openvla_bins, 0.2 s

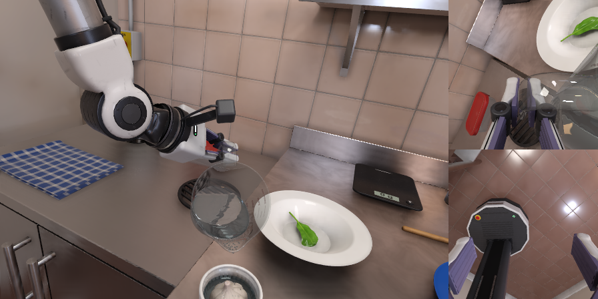R 71 171 -31, -11 91 39, 32 41 -86, 96. L 7 5 499, 64 25 73, 3 94 -35, 8. Camera 377, 11 -91 -39

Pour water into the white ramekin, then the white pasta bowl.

128 128 128 128 128 128 255 128 128 128 128 128 128 1
